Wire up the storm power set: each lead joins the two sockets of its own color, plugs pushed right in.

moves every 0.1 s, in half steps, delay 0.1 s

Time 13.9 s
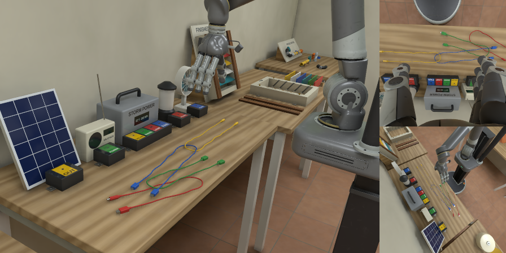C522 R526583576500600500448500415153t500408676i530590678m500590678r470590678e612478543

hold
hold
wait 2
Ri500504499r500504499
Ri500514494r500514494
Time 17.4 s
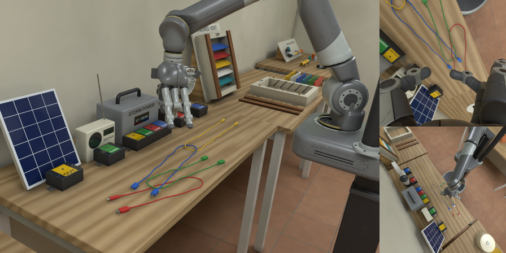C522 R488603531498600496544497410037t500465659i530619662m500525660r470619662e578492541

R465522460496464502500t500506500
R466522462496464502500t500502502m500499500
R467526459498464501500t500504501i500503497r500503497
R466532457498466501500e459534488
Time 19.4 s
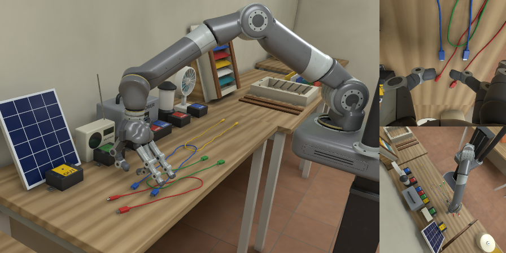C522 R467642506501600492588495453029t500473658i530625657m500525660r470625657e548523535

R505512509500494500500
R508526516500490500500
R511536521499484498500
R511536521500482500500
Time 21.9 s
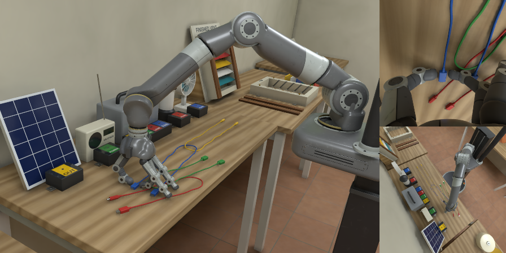C522 R469658512501600492594496468022t500476657i530625657m500521660r470625657e545530540

Rt500503501m500495500
Rm500495500
Rt500503501m500495500
Rt500502499m500494497
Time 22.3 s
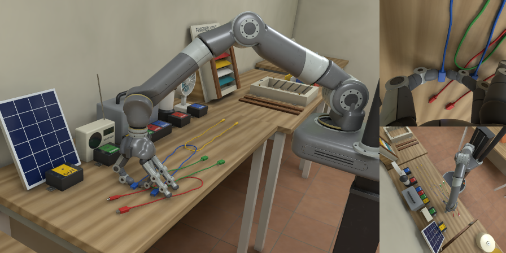C522 R469658512502600492595496468015t500478657i530625657m500516660r470625657e545530540

Rt500511494i500497503m500480488r500497503
Rt500520488i500493506m500469476r500493506
Rt500522487i500492507m500466474r500492507
Rt500523487i500492506m500466474r500492506
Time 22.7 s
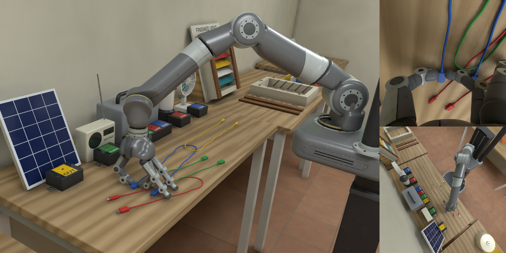C522 R469658512502600492594496468011t500480655i530620662m500514658r470619662e545531540

R504502498i500492506m500465474r500492506
R504496498i500492506r500492506
R502486499t500523486i500492506m500463472r500492505
R503476501t500524486i500492505m500463471r500492505
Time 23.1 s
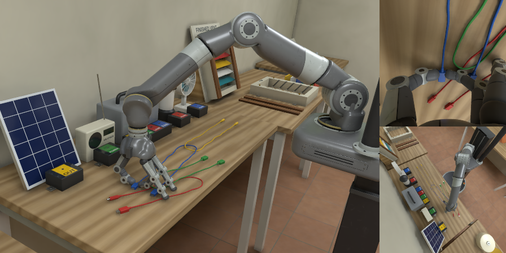C522 R470657512503600492594494468010t500481656i530613667m500514660r470610669e545530540

R501468502i500493505r500496503e511478494
R500464500t500524485i500495503r500494503
R499466498i500494503r500496502
R500472500i500499501r500501499
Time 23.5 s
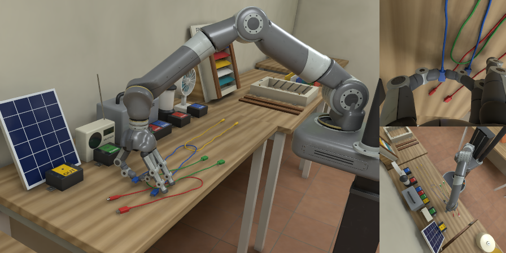C522 R470650512503600492594495468010t500482657i530604672m500515660r470601675e547525539

R501484502i500498501
Ri500497501
Ri500502499
hold
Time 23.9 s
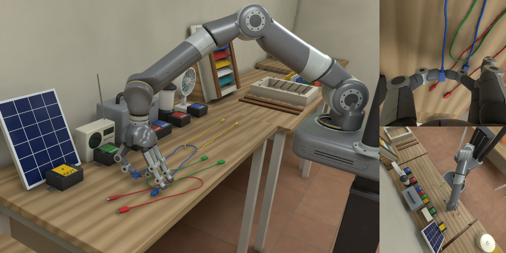C522 R470648512503600492594495468010t500482657i530598676m500514660r470603674e548524539

R501496502
R502472508
R505444513500502500500
R510418522500514500500
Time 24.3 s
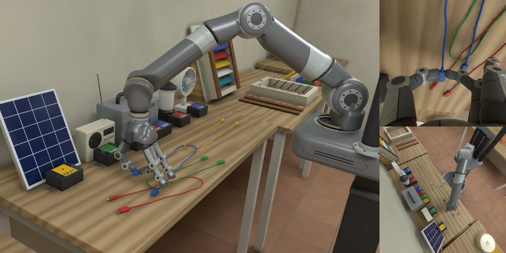C522 R470642513503600492594495467010t500482657i530606672m500515660r470603673e550520540

R513402529500526500500
R514392540500544500500
R521396552499560498500
R528420574503572496500
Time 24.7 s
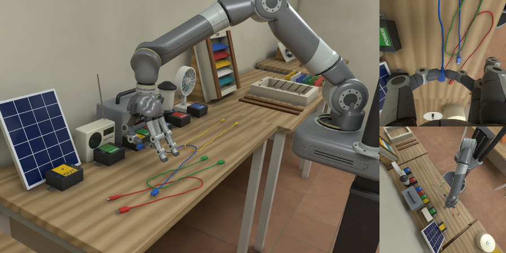C522 R473622520500600491583495444010t500482657i530606672m500514660r470603673e558510542

R533452591505580493500
R534478598507586487500e524478498
R534494598507592483500e507494496
R533502591505594479500
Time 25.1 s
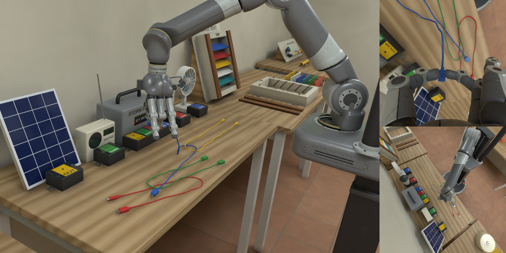C522 R480612540501600495534494406010t500482657i530606672m500514660r470603673e568500543

R533504591503594476500
R531502592498594474500
R529502589493596474500
R531504588487596475500
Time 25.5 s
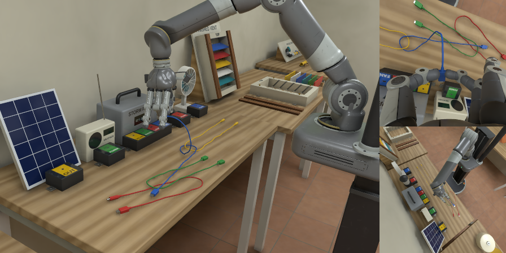C522 R488613562515598486452495412010t500482657i530606672m500514660r470603673e565504549

R531502588481596476500
R531502588475596479500e496520561
R532502585474596485500e507512560
R535504583469596489500e522502563
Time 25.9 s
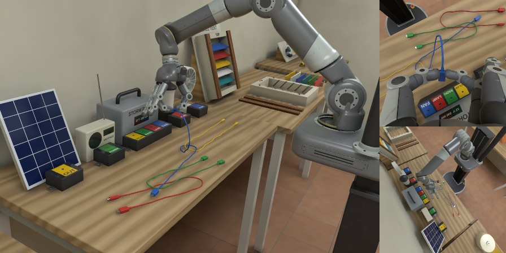C522 R495613580510591459405496469010t500482657i530606672m500514660r470603673e564508562

R538502584468594495500
R539502586467594502500
R538504584466596509500
R539504581468596517500e553474535
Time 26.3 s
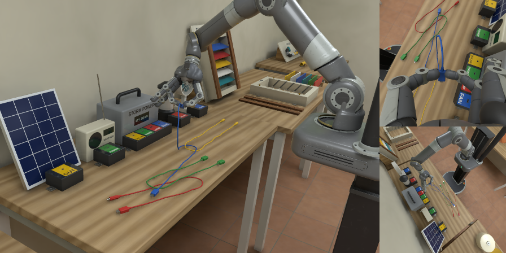C522 R502614599473577443409498541010t500482657i530606672m500515660r470603673e573505575

R541504580473594521500
R539504577476588524500
R537504573480582526500
R535506570486576530500
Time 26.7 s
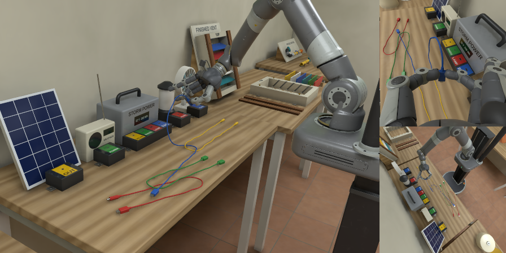C522 R509614617427559464455499589010t500482657i530606672m500515660r470603673e584500580

R535506570491574530500e520494512
R534506572494572531500
R534506577499570532500
R536508585504568534500
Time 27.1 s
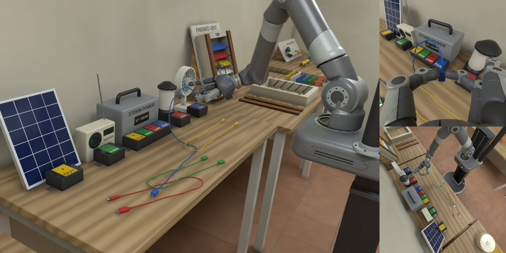C522 R516614635408538508509500600010t500482657i530606672m500514660r470603673e586501584

R538508597509564534500
R540508605512554530500
R542506613512538527500
R541506616512522523500
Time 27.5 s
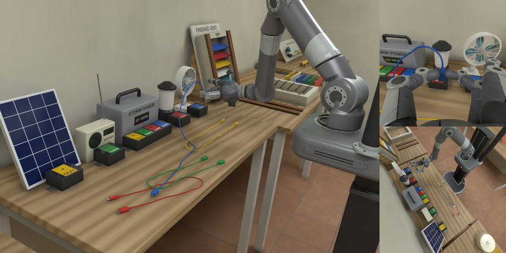C522 R526615659412515546547501588010t500482657i530606672m500514660r470603673e583511595

R539508620511508517500
R531514617507502510500
R511532605503500505500
R487548586
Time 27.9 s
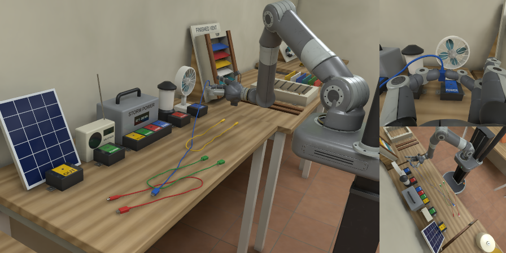C522 R532619685413504549550501587010t500482657i530606672m500514660r470603673e585526609

R466556559
R458554536
R463544520
R472532511
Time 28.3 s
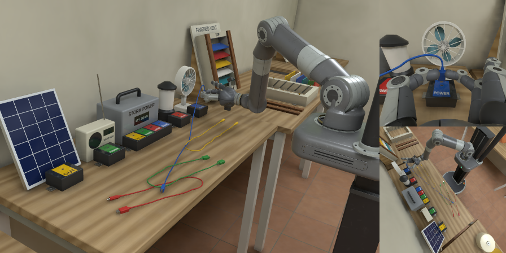C522 R526630695413504549549501587010t500482657i530606672m500514660r470603673e582540615

R483518502
hold
hold
hold
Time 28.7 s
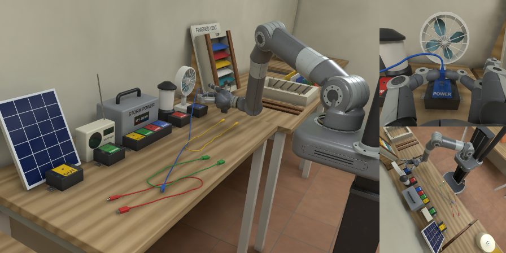C522 R524632696413504550550501587010t500482657i530606672m500514660r470603673e582542615

hold
R493510504
R490522510
R487528514
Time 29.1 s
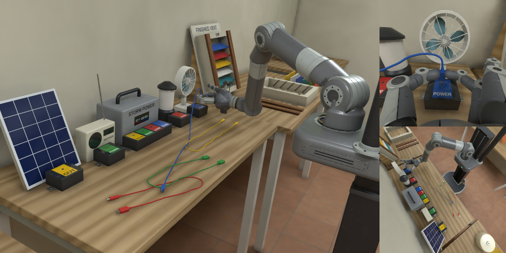C522 R523633696413504550550501587010t500482657i530606672m500514660r470603673e581542615

R488526511
R489522508
R489518508
R490512507
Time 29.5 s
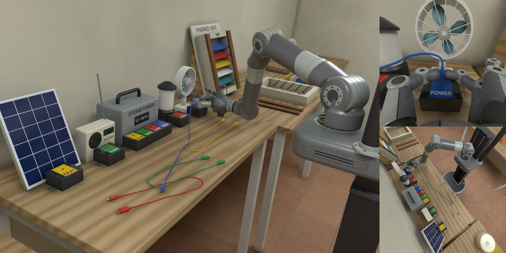C522 R520639699413504550550501587010t500482657i530606672m500515660r470603673e580550617

R493506504
R498506501
R498508501
hold
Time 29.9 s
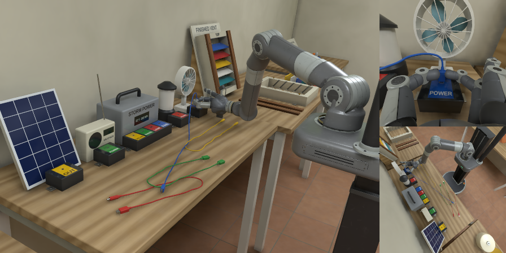C522 R519640700413504550550501587010t500482657i530606672m500514660r470603673e580551617

hold
R497512499
R499516498
R499520498
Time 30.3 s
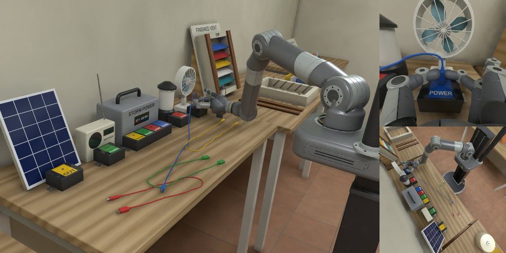C522 R519640700413504550550501587010t500482657i530606672m500514660r470603673e580551618

R499524498
R499526498
R499526498
R499526498
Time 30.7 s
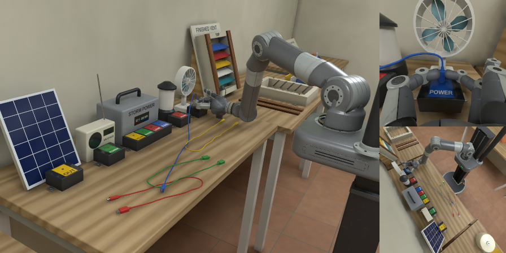C522 R519641699413503550550501587010t500482657i530606672m500514660r470603673e580552618

hold
hold
hold
R498510501t500513493i500501499m500478487r500503499
R500502500t500501500i500501500m500499500r500501500
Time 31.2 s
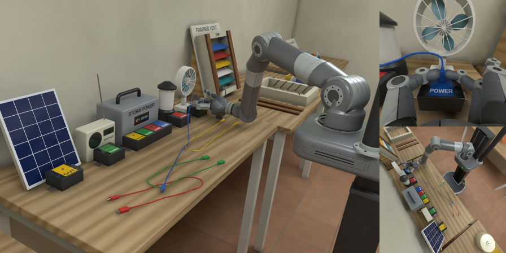C522 R519641699413504550550501587010t500481657i530606672m500514660r470603673e580552618

R500500500t500498500m500501500
R498500501t500497500i500502499m500502500
R498490501t500496500m500503500
R504480498t500496500i500505497m500505500r500506496
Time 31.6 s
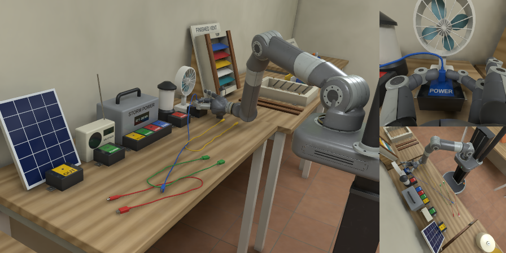C522 R519641699413504550550501587016t500478657i530607671m500517661r470603674e580551617

R522482486t500496500i500511492m500505499r500508495
R545490474498500496500t500499500i500513490m500503499r500515489
R560492468493492483500t500501501r500511492
R565490465486484469500t500497501i500509493m500504500r500515489
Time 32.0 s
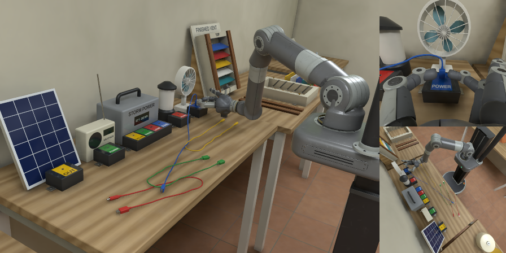C522 R527638694413510548548500588022t500476657i530616664m500521660r470611668e582543616

R558490469483472459500i500509492r500513490e512428476
R549490476482462453500t500497500i500505496m500503500e509440475
R539492484484458449500i500504497e504456478
R535492486491456448500r500503497
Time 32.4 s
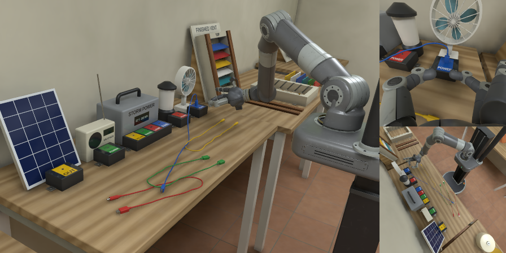C522 R538637688413543523525499597028t500474658i530624658m500525660r470623659e585530611

R532492488496454450500
R528492489499454451500
R526492489502452449500
R525494487508450451500
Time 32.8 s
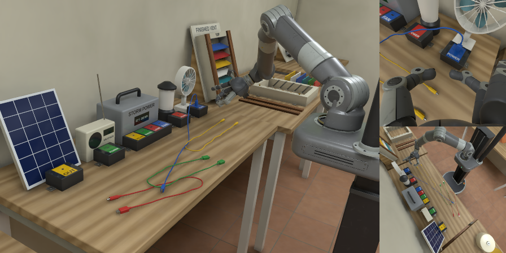C522 R545636685431573495490497599028t500473658i530623658m500525660r470624657e582528608

R523494488511450453500
R523494488515450456500e465506478
R524494485520450460500
R522496482520448462500
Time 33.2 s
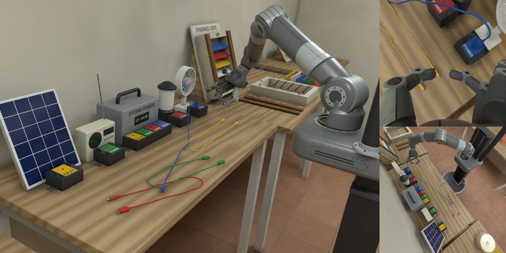C522 R550635682458590485458496591028t500473658i530623658m500525660r470624657e578528605

R525496482524446464500
R525496482527446470500
R525494480529444473500
R529494478529444478500e477464440
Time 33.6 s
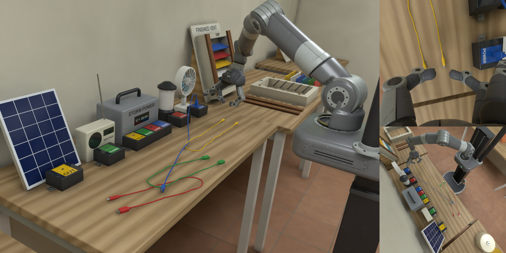C522 R557635677488599494421494561028t500473658i530623658m500525660r470624657e570522593

R532494476526442484500e490458444
R531496477523440488500
R508506485515438494500
R481520494505440497500
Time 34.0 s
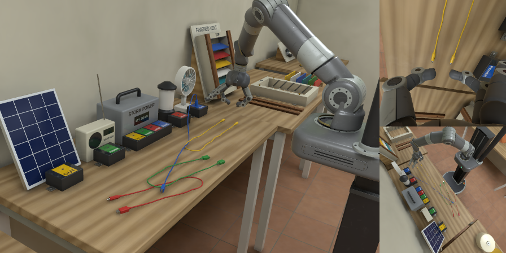C522 R562634673495600507402494519028t500473658i530623658m500525660r470624657e571513585

R464538510502450499500
R458548520502466499500
R464544517500484500500
R471534513500494500500
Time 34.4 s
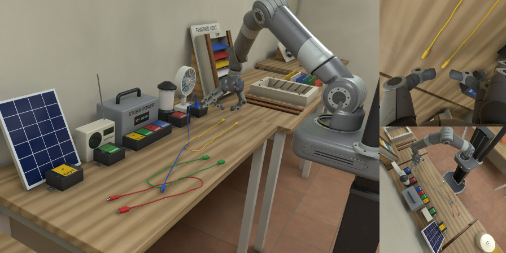C522 R554643676494600506401495491028t500473658i530623658m500525660r470624657e571519590

R486518508
hold
hold
hold
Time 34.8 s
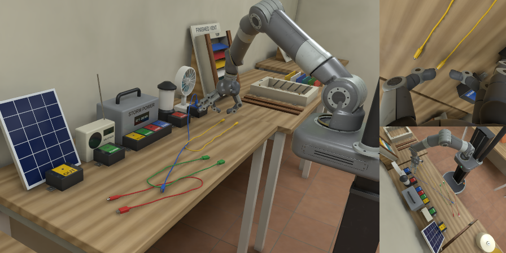C522 R553646677494600507401495491028t500473658i530623658m500525660r470624657e570521592

R487514489t500496500m500504500e487508493
R477530478e479514491
R479546482m500503500e481522499
R491550491e487526509
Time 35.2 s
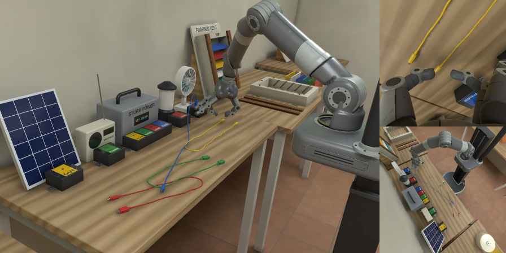C522 R549652674494600507401495491035t500470658i530623658m500528660r470624657e567524591

R499544498e492524511
R499530498
R499514498
Rt500506501m500496500
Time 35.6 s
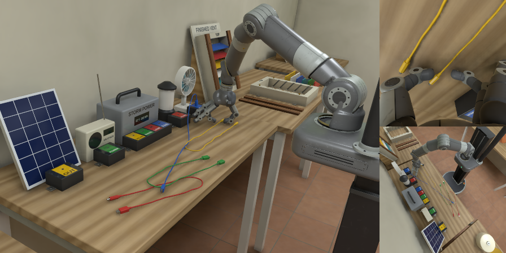C522 R549658674494600507401495491035t500470657i530623658m500528660r470624657e565528592

Rm500495500
Rm500495500
Rm500495500
Rm500495500
